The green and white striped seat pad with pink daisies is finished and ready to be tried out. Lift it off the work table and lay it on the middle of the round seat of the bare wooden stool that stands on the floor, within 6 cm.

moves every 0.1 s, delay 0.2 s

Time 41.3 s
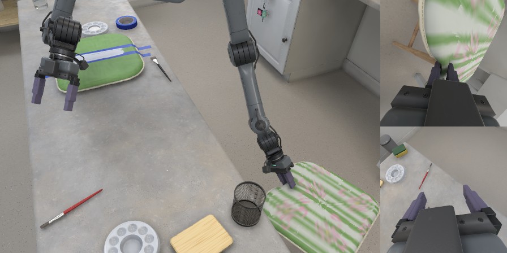C544 R399651426478571433405500531094e373653534 L600776442546576454554435446020e547661511

hold
L500499500500500500500
L500500500501500500525
hold
L498499501500499501540
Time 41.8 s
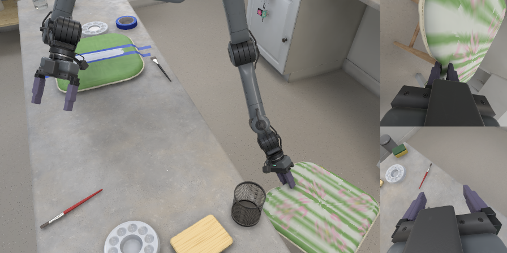C544 R399651426478571433405500531094e373653534 L600776442546577455554436445020e547661512

L491497508500499501540
L484494515500500500540
L479488521500500500526
L477478523e490496551
L478467522e491491555
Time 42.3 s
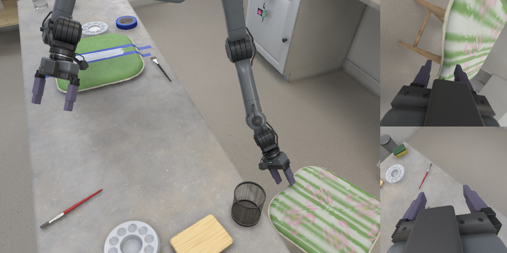C544 R399651426478571433405500531094e373653534 L594773448545578456555437445060e544661524

L481460519e491488552
L485456514e493486545
L490462509
L495480504
hold
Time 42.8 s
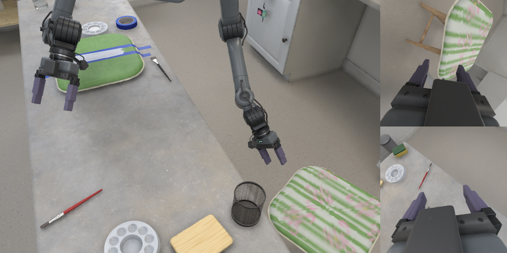C544 R399651426478571433405500531094e373653534 L584752457545578456555437446070e540655550

hold
hold
hold
hold
hold
